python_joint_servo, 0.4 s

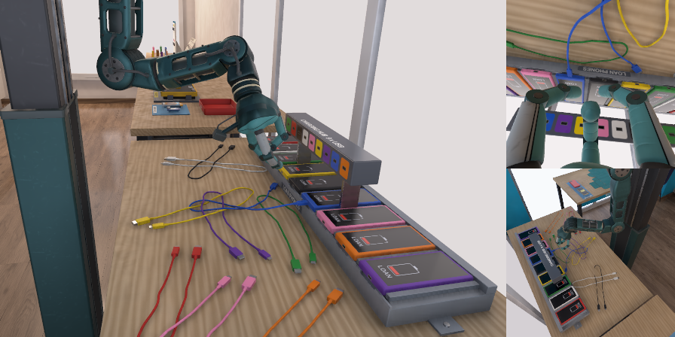R joints 26 -12 118 -30 -82 -83, 366 -175 126, 49 -5 -87, 40 90 17, 30, tips 0 -25 147, 20 12 152, 19 -11 99. Torso joints 825. Base. Camera 61 -925 412, 29 89 -36, 95 -30 4
arm.servo_j([0.461, -0.206, 2.067, -0.530, -1.431, -1.440])
arm.gripper.move(0.030)
arm.move_thumb(0.000, -0.025, 0.147)
arm.move_index(0.020, 0.012, 0.152)
arm.move_middle(0.019, -0.011, 0.099)
torso.move(0.825)
base.move(0.000, 0.000, 0.000)

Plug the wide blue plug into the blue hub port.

arm.servo_j([0.037, -0.033, 1.729, -0.731, -1.792, -0.919])
arm.gripper.move(0.031)
arm.move_thumb(0.000, -0.026, 0.148)
